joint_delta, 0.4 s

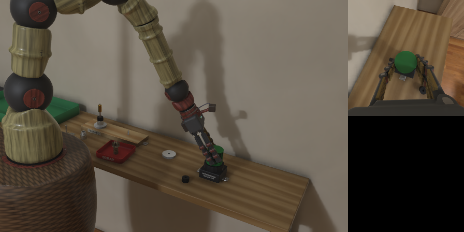R joints 11 9 56 87 -87 20 -59, 606 -209 92, 35 -42 -84, -77 -64 0, 57. Torso joints 263. Camera -360 -995 792, 63 66 -41, 74 -67 5

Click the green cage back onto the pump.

R500500499502501500499521
